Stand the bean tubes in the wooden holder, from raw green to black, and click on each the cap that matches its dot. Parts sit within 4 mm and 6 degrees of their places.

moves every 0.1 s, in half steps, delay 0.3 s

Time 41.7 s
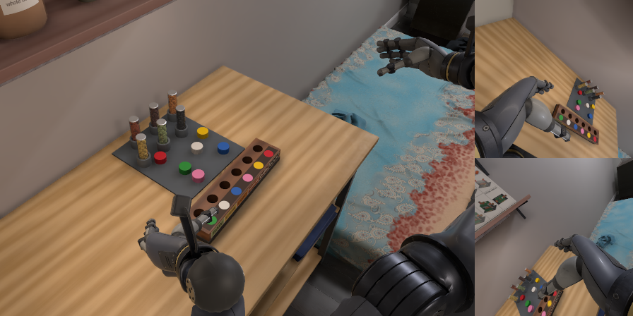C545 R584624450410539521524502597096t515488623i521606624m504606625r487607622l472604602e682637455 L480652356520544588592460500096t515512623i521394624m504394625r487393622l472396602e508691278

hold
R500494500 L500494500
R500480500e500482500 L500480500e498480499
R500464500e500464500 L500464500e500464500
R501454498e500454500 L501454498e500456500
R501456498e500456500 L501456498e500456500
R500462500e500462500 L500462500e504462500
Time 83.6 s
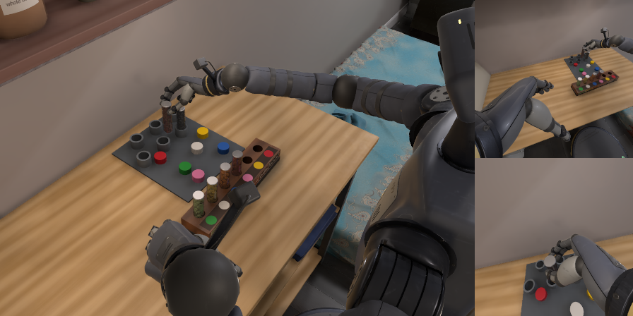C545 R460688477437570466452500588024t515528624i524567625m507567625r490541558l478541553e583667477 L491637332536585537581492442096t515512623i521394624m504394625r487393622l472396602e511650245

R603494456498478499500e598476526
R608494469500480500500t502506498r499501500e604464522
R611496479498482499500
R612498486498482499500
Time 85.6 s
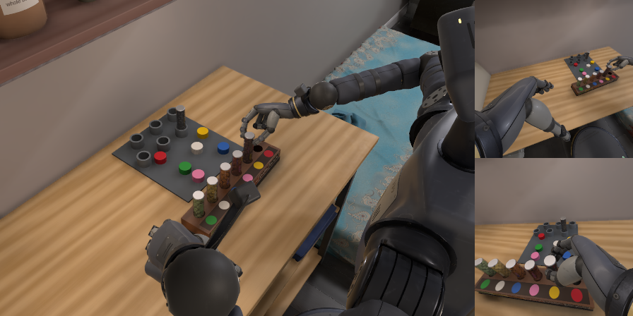C545 R516696457450570449426497568023t516528624i524567625m507567625r490542557l478541552e636652485 L491637332536586537581492442096t515512623i521394624m504394625r487393622l472396602e512650245

R500506500
R500504500500502500500
hold
hold
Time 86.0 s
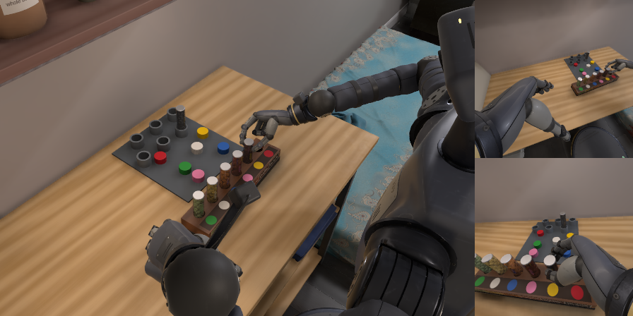C545 R516701457450570449426497568023t516528624i524567625m507567625r490542557l478541552e636655484 L491637332536586537581492442096t515512623i521394624m504394625r487393622l472396602e512650245

R500502500t499504499i500498499
R500500500t500501500i500499500m500499500
Rt500499500i500501500m500501500
Rt500498500i500502500m500502500
Rt500497500i500503500m500504500
R503496503t500496500i500504500m500505500
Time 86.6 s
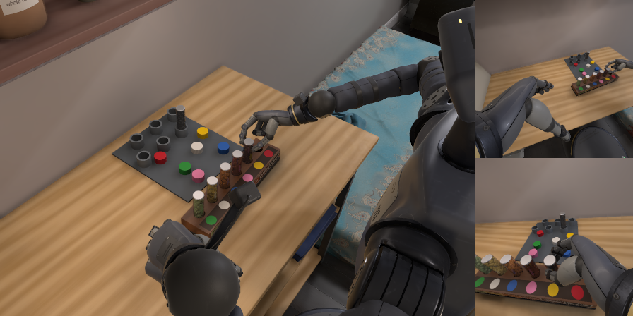C545 R516701457449570449427497568024t516528624i524567625m507567625r490542557l478541552e636655484 L491637332536586537581492442096t515512623i521394624m504394625r487393622l472396602e512650245

R512482514t500495500i500505500m500505500r500498503l500500502
R519466527t499495500r500498504l500499503
R504456552500506500500r500499503
R481454570500514500500r500500502l501498504
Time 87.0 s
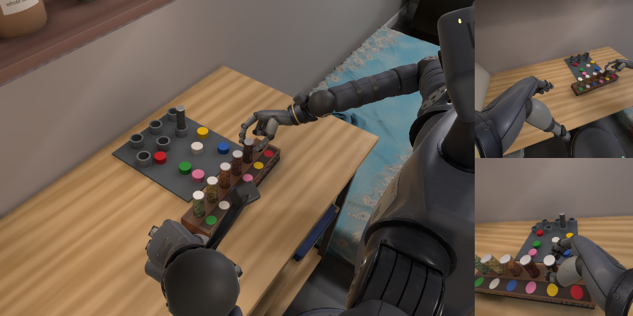C545 R517700458450570449427497568033t516524624i524571625m507572625r490542558l478541552e636655484 L491637332536586537581492442096t515512623i521394624m504394625r487393622l472396602e512650245

R449470574500518500500r500500502e466510509
R425488570499522497500l501499503e438538509
R411502562499524497500r500500502e416556504
R407510556501526498500r500500502l500500502e410560497
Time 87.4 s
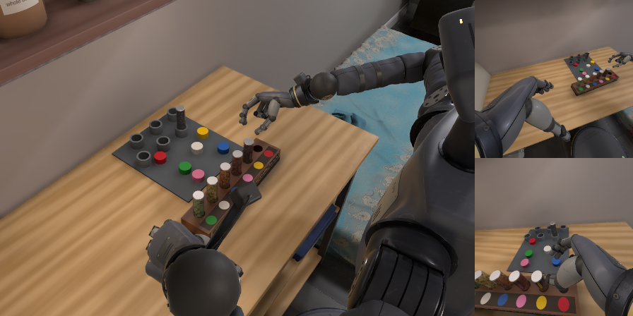C545 R515691470446570453432497573039t515520624i524574625m507574625r490541562l478539556e638648485 L491637331536586537581492442096t515512623i521394624m504394625r487393622l472396602e512650245

R405514551501526498500r500500502e404556492
R403516550500526500500r500500502e398548485
R402520548500524500500
R403524544501522498500
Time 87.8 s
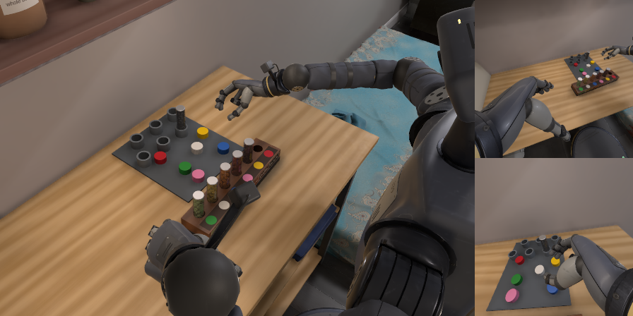C545 R496692483440570462445499584039t515520624i524574625m507574625r490541565l478539559e622658486 L491637332536586537581492442096t515512623i521394624m504394625r487393622l472396602e511650245

R418528531501514498500
R433532515500508500500
R455530503
R474526495
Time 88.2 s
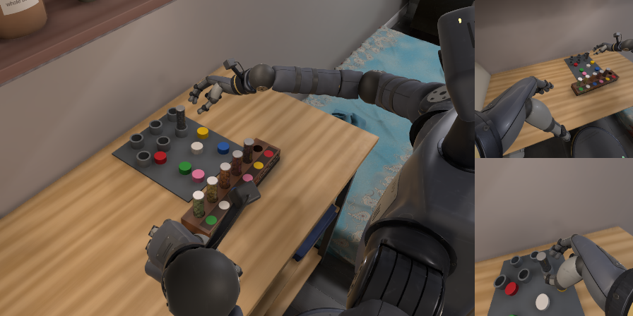C545 R475696494436571471459500591039t515520624i524574625m507574625r490540566l478539560e600666482 L491637332536586537581492442096t515512623i521394624m504394625r487393622l472396602e512650245

R487516495
hold
hold
hold
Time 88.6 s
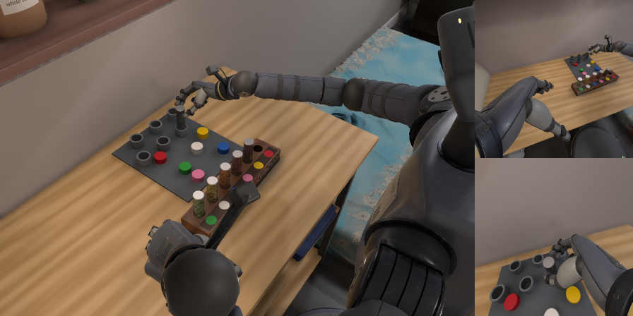C545 R467702494435571472461500592039t515520624i524574625m507574625r490540566l478539560e589670478 L491637332536586537581492442096t515512623i521394624m504394625r487393622l472396602e512650245

R500502500t500507500i500492500m500492500
Rt500511500i500488500m500489500
Rt500502500i500498500m500498500
R501502498t500504499i499498499m500499499r500500499l501501499
Rt500506499i499498499m499499499r500500497l501501497
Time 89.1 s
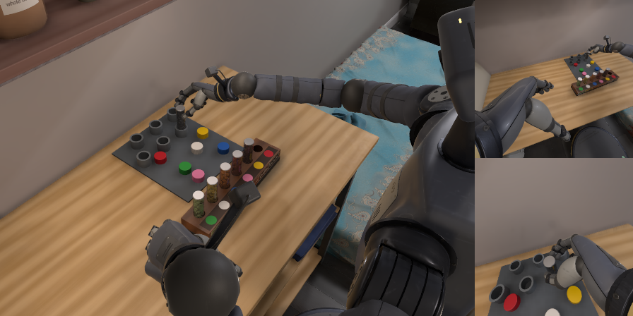C545 R466703494435571472461500592031t515524624i524570625m507570625r490540566l478539560e588670477 L491637332536586537581492442096t515512623i521394624m504394625r487393622l472396602e512650245

R500500500i499496499m499497499
Rr500500497l501500497
R500496500m500498500r500500497
R500480500t500505499l500500498
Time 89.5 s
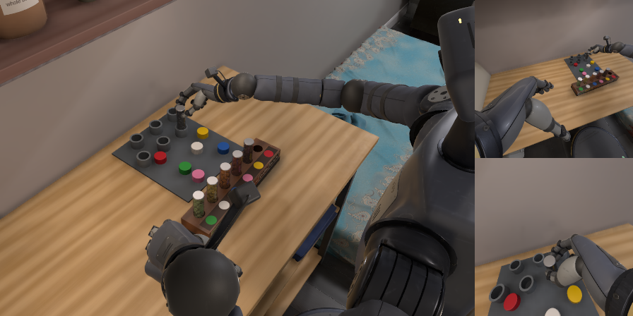C545 R466703494435571473461500592024t515528624i524567625m506567624r490541564l479540558e588670477 L491637332536586537581492442096t515512623i521394624m504394625r487393622l472396602e512650245

R503458499r500500497l500500498e505478515
R521442491500498500500i500496500m500498500l500501498e521474522
R542440483500496500500
R565454473500492500500t501506499m500497499r500501498l500501499
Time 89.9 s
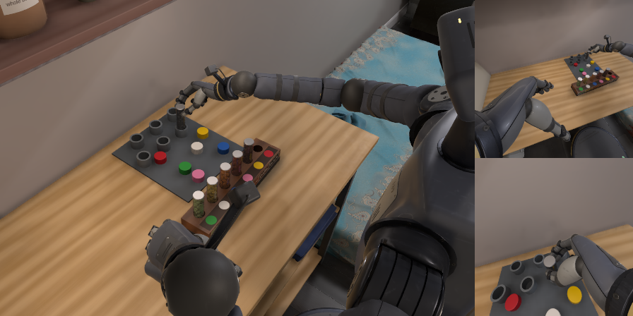C545 R466700494435571472461500592023t515528624i523567625m506566625r490540561l479540555e588670477 L491637332536586537581492442096t515512623i521394624m504394625r487393622l472396602e512650245

R583472468500488500500
R591484464500484500500
R592488462500482500500e595466521
R592492462500480500500t502507499i499495499r500501499l500500499
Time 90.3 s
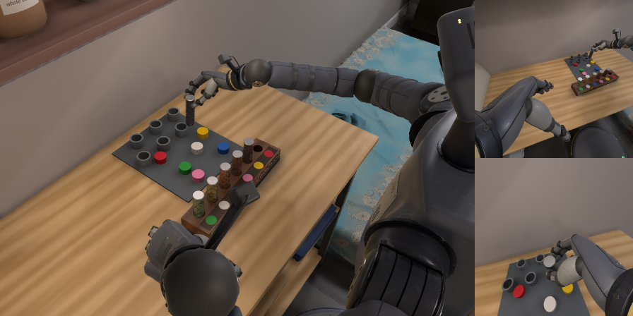C545 R477690489436571470458500591023t514528624i524566626m506566625r490541558l478541553e596665482 L491637332536585537581492442096t515512623i521394624m504394625r487393622l472396602e511650245

R592494461498480499500
R593494463498482499500
R593496463500482500500
R590502462500484500500
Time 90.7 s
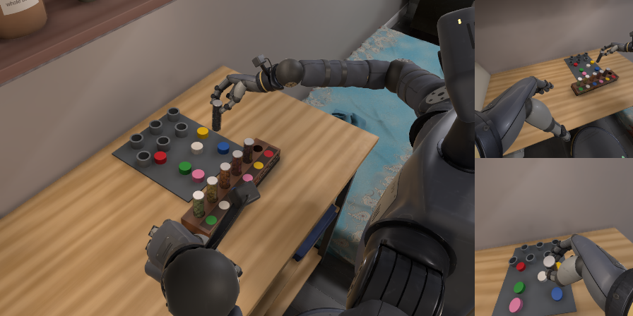C545 R496687481440571463446499584023t515528624i523566626m506565625r490542557l478541552e617659486 L491637332536585537581491442096t515512623i521394624m504394625r487393622l472396602e511650245

R585506464500486500500
R565514473498490499500
R544520482
R522516490
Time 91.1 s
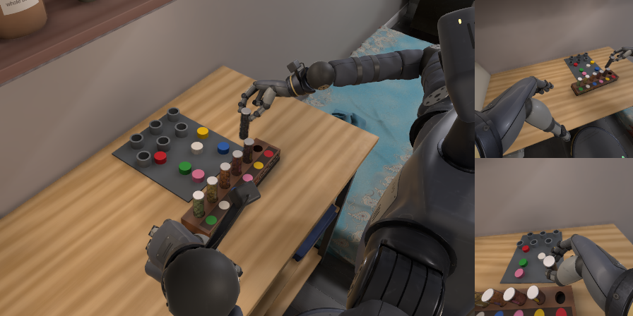C545 R516687473445571456437499578023t515528624i523566626m506565625r490542557l478541552e636648486 L491637332536585537581492442096t515512623i521394624m504394625r487393622l472396602e511650245

hold
hold
hold
R501506503
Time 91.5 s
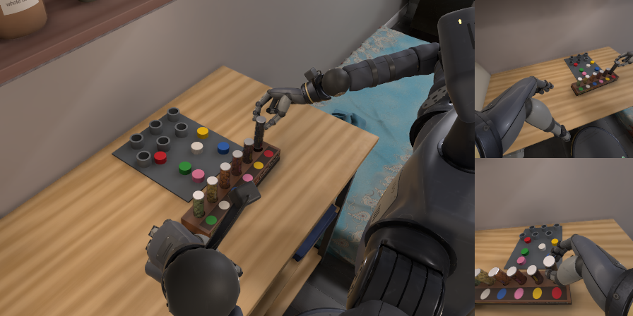C545 R524690469446571454435500576023t515528624i523566626m506565625r490542557l478541552e644640484 L491637332536586537581492442096t515512623i521394624m504394625r487393622l472396602e511650245

R500512504
R498518504
R499522502t500507498
R500528500
R501534498
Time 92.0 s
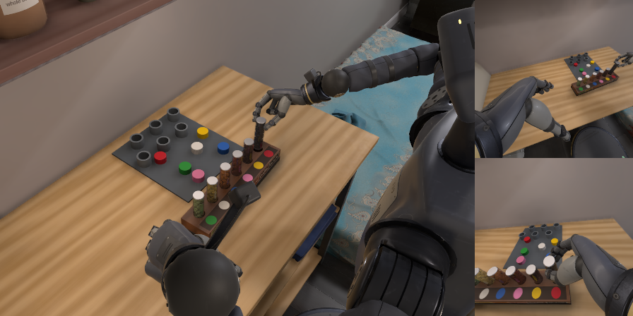C545 R524691470447571454435500576023t515528624i523566626m506565625r490542557l478541552e644640484 L491637332536586537581492442096t515512623i521394624m504394625r487393622l472396602e511650245

R500532500
R502528501
R500516500
hold
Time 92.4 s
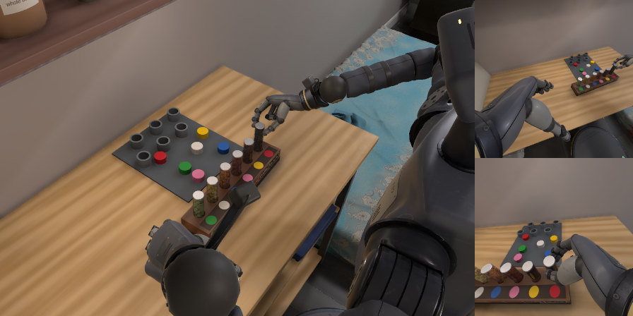C545 R524697470447571454435500576023t515528624i523566626m506565625r490542557l478541552e643643484 L491637332536586537581492442096t515512623i521394624m504394625r487393622l472396602e511650245

hold
hold
Rt500505499i500496499m500498500
R500500500t500502500i500499500m500499500
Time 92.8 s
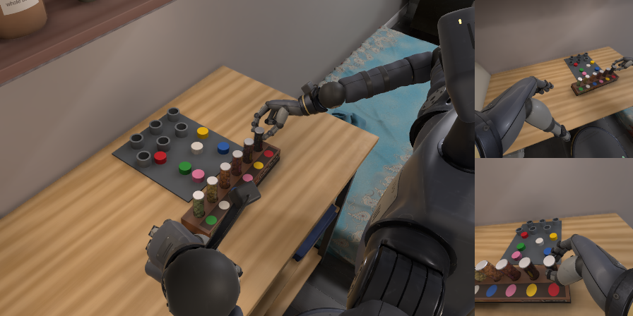C545 R524700470446571454435500576022t515528624i523566626m506565625r490542557l478541552e643645484 L491637331536586537581492442096t515512623i521394624m504394625r487393622l472396602e511650245

Rt500499500i500501500m500501500
Rt500498500i500502500m500502500
R500500500t500497500i500503500m500504500
R500496500t500496500i500504500m500505500
R500478500t500490500i500510500m500510500r500499504l501498502
R493460501501498498500l501498505
R463456500503488497500
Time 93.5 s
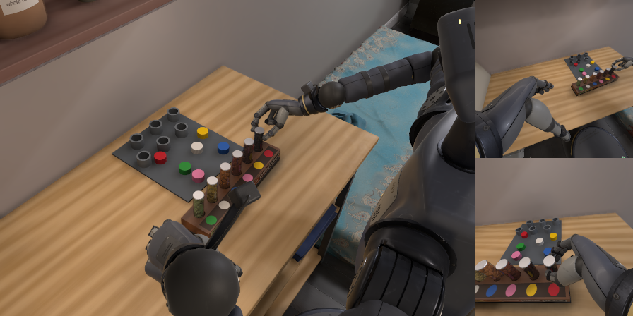C545 R524701470447571454435500576027t515526624i524568626m506568625r490542557l478541552e643645484 L491637332536586537581492442096t515512623i521394624m504394625r487393622l472396602e511650245

R432466496505478498500r500500502l500500503
R415486495505470498500i500500499r500500502l500500502e420542516
R415506495506468496500r500500502e412540513
R420514495508466497500r500500502l501500502e412534509
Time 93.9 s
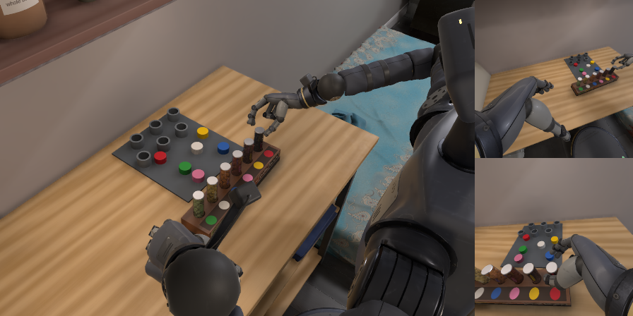C545 R521694470449572453432500573046t515517624i524578626m506577625r490541561l479539556e641644485 L491637331536586537581492442096t515512623i521394624m504394625r487393622l472396602e511650245

R427518493510466498500r500500502
R431518495510466498500r500500502
R431522495508466497500l500500501
R431526493508466497500r500499501
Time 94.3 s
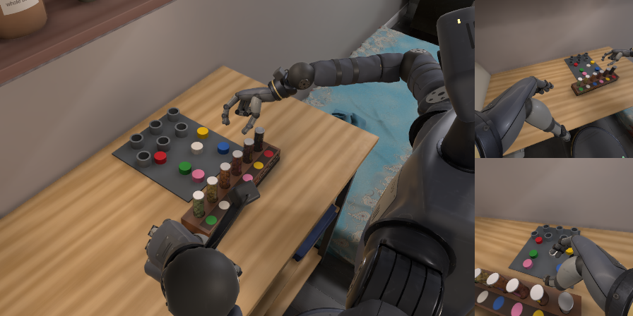C545 R504694468463575445417499556047t515516624i524578625m506578625r490541563l479539558e623653488 L490637332536586537581492442096t515512623i521394624m504394625r487393622l472396602e511650245

R432528491510466498500r500499501
R434534487510466498500
R436538482509468499500
R439550474507468499500
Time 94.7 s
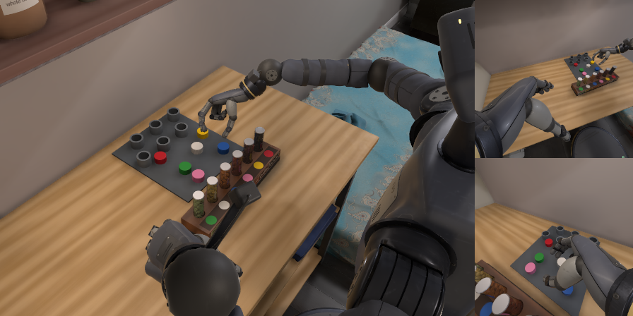C545 R489699467479579442405499533047t515516624i524578625m506578625r490541565l479539560e603659486 L491637332536586537581492442096t515512623i521394624m504394625r487393622l472396602e511650245

R446560469508470497500
R465562466507478499500
R481554468504488500500
R495542476
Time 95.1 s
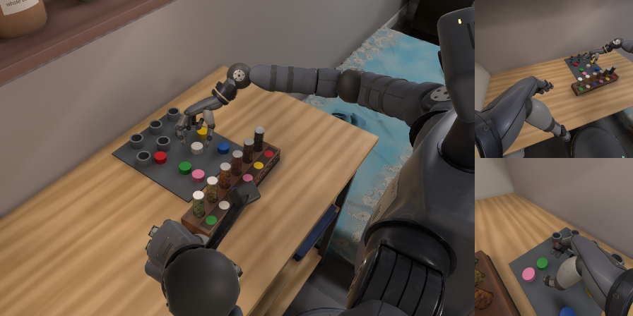C545 R476707463495582443400499508047t515516624i524578625m506578625r490540566l479539560e581664478 L491637332536586537581492442096t515512623i521394624m504394625r487393622l472396602e511650245

R500528485
R503516493
hold
hold
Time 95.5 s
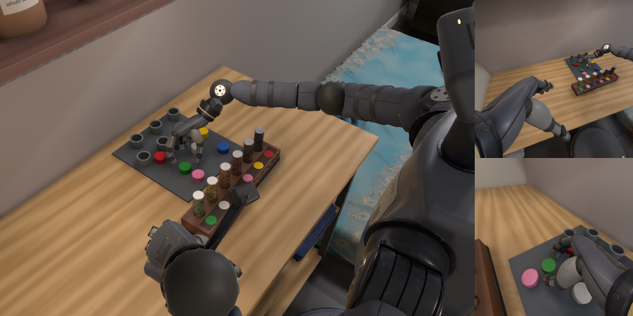C545 R471719456502584445400500496047t515516624i524578625m506578625r490540566l479539560e571668470 L491637331536586537581492442096t515512623i521394624m504394625r487393622l472396602e511650245

hold
hold
hold
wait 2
R499500502t500505500i500495500m500495500
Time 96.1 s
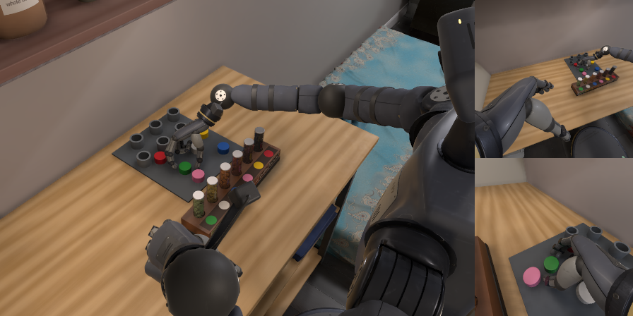C545 R471721455502584446400500497047t515516624i524578625m506578625r490540566l479539560e571669470 L491637332536586537581492442096t515512623i521394624m504394625r487393622l472396602e511650245

R499502502
Rt500505500m500495500
Rt500504500i500496500m500496500
Rt500504500i500496500m500496500
Rt500504500i500496500m500496500
Rt500501500i500496500m500495500
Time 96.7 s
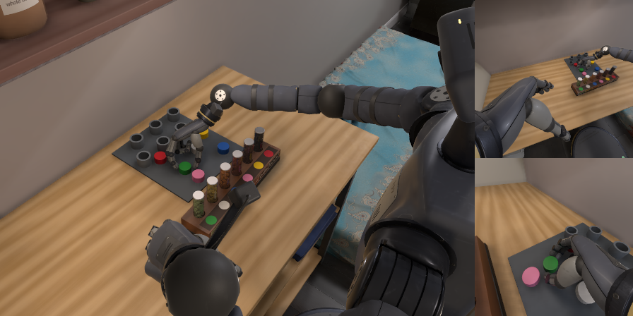C545 R471721455502584446400500497037t515521624i524573625m506572625r490540566l479539560e571669469 L491637332536586537581492442096t515512623i521394624m504394625r487393622l472396602e511650245

R500496500t500501500i500501500m501500500
R501480498t500506499i500499500m500499500r500500499l500501499
R502456496500502500500t501511498i499498500m500498499r500500497l501500497e511478520
R504434484500508500500t501509498i499496499l501500497
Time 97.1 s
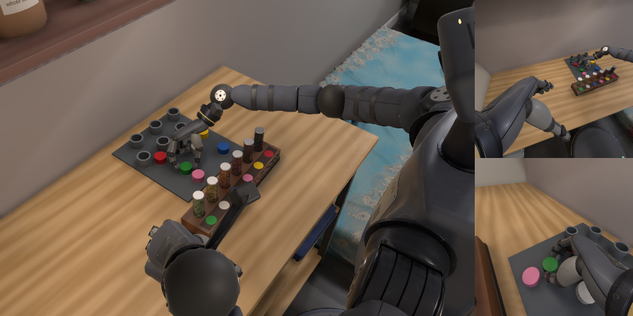C545 R471721455502584446400500497032t515522625i524569625m506568625r490540566l479539560e571669469 L491637332536586537581492442096t515512623i521394624m504394625r487393622l472396602e511650245

R511422468500514500500t501509498i499494499m500494498r500500497l501500497
R518422447500522500500r500500497l501500497
R523432429500526500500r500500497
R526442418500528500500r500500497l500500498
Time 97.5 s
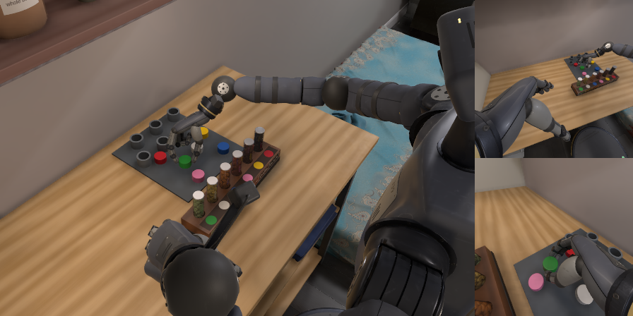C545 R472711453500584446400500501030t515525624i523570625m506569625r490540563l479539557e574666473 L491637332536585537581492442096t515512623i521394624m504394625r487393622l472396602e512650245

R527450409498528499500
R529458406498528499500r500501497l500501498
R528464408498528499500
R528470408497526501500
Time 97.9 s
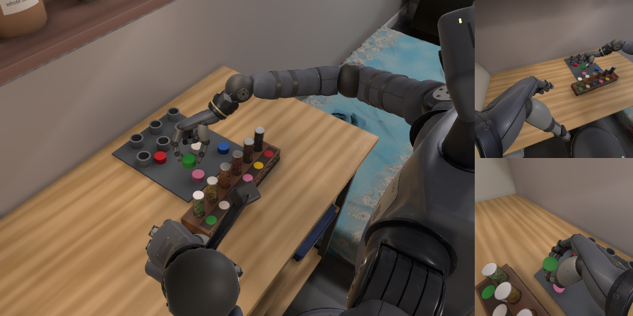C545 R476697438489585448402500520030t515524624i523570625m506568625r491540560l479539554e582660480 L491637332536585537581492442096t515512623i521394624m504394625r487393622l472396602e512650245

R524476412499522502500i500495499r499501499l500501499
R519492430500512500500
R514506452498506499500
R508514475t500509499r500501499l500501499
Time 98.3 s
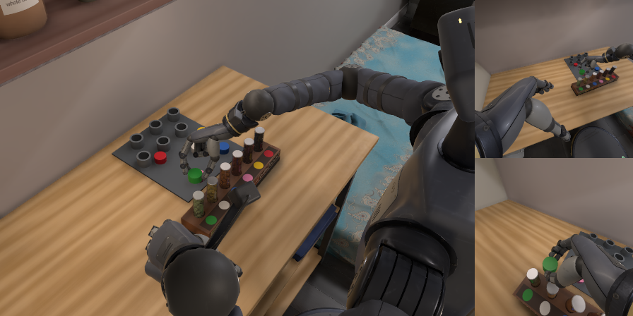C545 R482689418479584450408500539030t515524624i523570625m506568625r491541557l479540552e582661479 L491637332536586537581492442096t515512623i521394624m504394625r487393622l472396602e512650245

R503514493
hold
hold
hold
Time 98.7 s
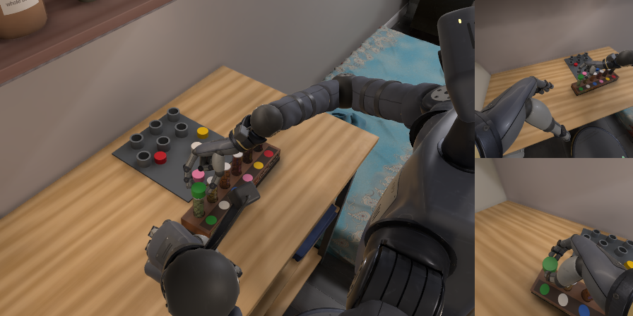C545 R485691409476584451410500543030t515524625i524569625m506568625r490542556l478541551e578666476 L491637331536586537581492442096t515512623i521394624m504394625r487393622l472396602e512650245

R497504501503500499500
R497506503
R497508503
R499510502
R500512500e499498502
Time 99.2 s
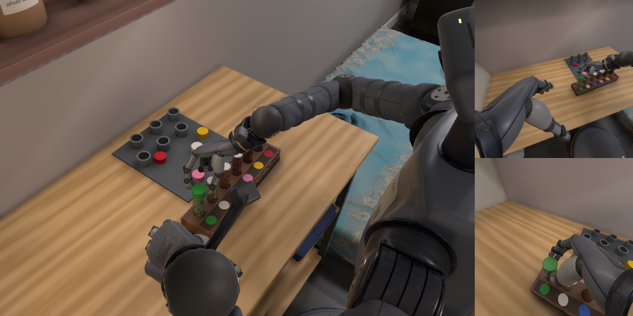C545 R484691409477584451410500543030t515524625i524569625m506568625r490542556l478542551e578666475 L491637332536586537581492442096t515512623i521394624m504394625r487393622l472396602e512650245

R501512498
R500506500502500501500
hold
hold
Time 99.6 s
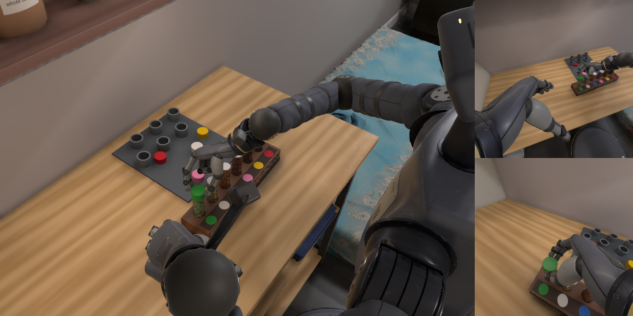C545 R484694409477584452410500543030t515524625i524569625m506568625r490542556l478542551e578666475 L491637332536586537581492442096t515512623i521394624m504394625r487393622l472396602e511651245

hold
R500508500t500505499i500498499m500498499
R500514500t501500500i500499500m500499500
R500512500t500498500i500502500m500502500
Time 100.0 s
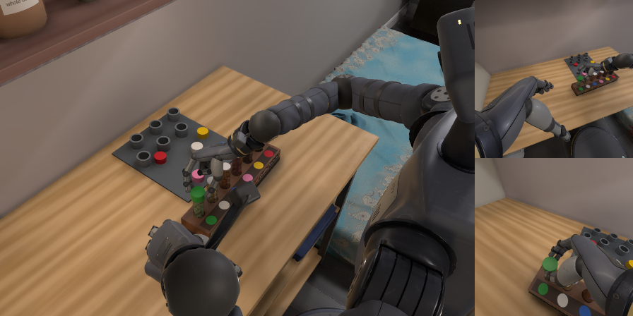C545 R484695409477585452410499543030t515524625i524569625m506568625r490542556l478542551e578666475 L491637332536586537581492442096t515512623i521394624m504394625r487393622l472396602e511650245

R500506500t500497500i500503500m500503500
Rt500497500i500504500m500504500
R500500500t500493500i500507500m500507500r500499502l500499501
R500494500t500488499i500513500m500513500r500497503l501497503
